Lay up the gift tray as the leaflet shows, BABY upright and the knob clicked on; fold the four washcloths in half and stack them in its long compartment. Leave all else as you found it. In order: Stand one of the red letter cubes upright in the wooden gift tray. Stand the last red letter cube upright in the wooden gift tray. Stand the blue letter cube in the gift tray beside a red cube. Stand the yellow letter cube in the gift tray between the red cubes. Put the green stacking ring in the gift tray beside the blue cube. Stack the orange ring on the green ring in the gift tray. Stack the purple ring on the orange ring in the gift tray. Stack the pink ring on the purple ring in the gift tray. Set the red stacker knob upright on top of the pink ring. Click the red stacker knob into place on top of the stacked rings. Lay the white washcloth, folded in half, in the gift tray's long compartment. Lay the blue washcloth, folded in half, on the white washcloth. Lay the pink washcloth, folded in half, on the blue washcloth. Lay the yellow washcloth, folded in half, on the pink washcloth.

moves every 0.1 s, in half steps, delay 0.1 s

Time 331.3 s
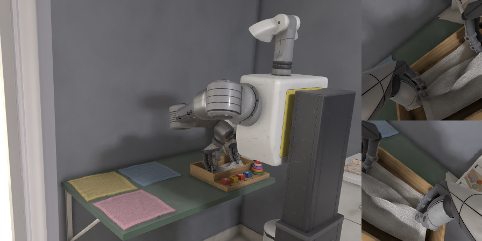C512 R579653698512598487437518576002t518545633i526562635m506564635r489558631e662551669 L544654668511598486563482425000t518455633i524439635m506439635r489444631e499572593

R485504512498500496500t501516493 L485506512t501483493
R489502510t501516493 L489502510498500499500t501483493
R490502508t501516493 L491500506t501483494m500506498
R495500504500500500500t501516494 L495500504t501483494
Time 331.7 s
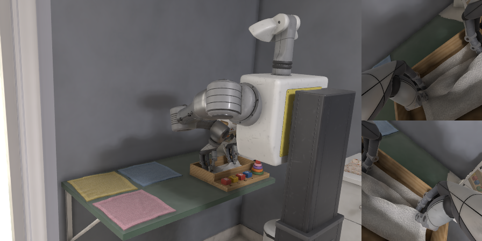C512 R576655701513598485437520575002t518545633i526562635m506564635r489558631e657552671 L541655672513598485563480425000t518455633i524439635m506439635r489444631e500573593

Rt501516494 Lt501483493
Rt501516494 Lt501483493m500507497r500501500
Rt501516493 Lt501483493i498513495
Rt501516493 Lt501483493
Rt501516493 Lt501483493
